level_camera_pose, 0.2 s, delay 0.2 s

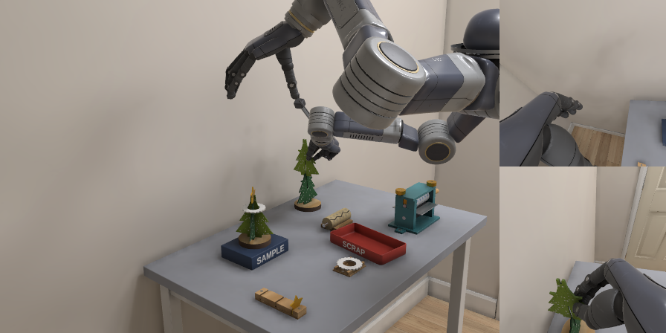R 170 483 1579, -40 78 48, 75 -3 66, 0, tips 15 39 124, 24 52 126, 6 53 125, -10 43 56, -22 42 51. L 20 181 1021, -7 99 15, 99 8 -6, 96, tips 15 12 123, 21 -106 124, 4 -106 125, -13 -107 122, -28 -104 102. Base. Camera 652, -1 31 95, 100 4 0
R542621645460578548575497566000t500500500i500500500m500500500r500500500l500500500 L505545505493599515599508494096t500500500i500500500m500500500r500500500l500500500 B500500500

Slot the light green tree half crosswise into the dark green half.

R543629645460578548575497566000t500510496i498493498m499495498
